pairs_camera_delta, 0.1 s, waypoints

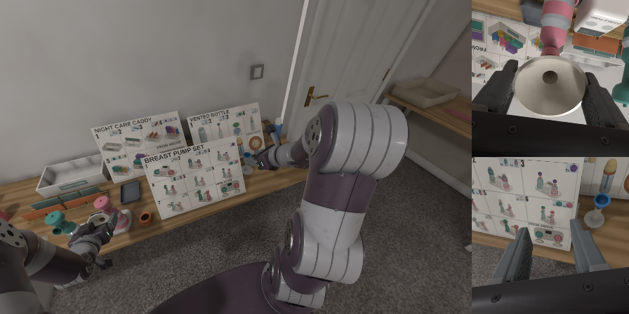R 63 2 695, -52 3 86, 74 -49 47, 46. L -479 231 662, -35 -22 91, -91 32 -27, 74. Base. Camera 814, 0 -70 -71

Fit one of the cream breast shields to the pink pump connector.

R: position x=+0 y=+0 z=+0 rotation rx=-0.3 ry=+0.1 rz=+0.4 | L: position x=-2 y=+0 z=+5 rotation rx=-0.3 ry=+0.3 rz=+0.3 grip=-10 | base forward=+0 left=-1 turn_left=+0.0
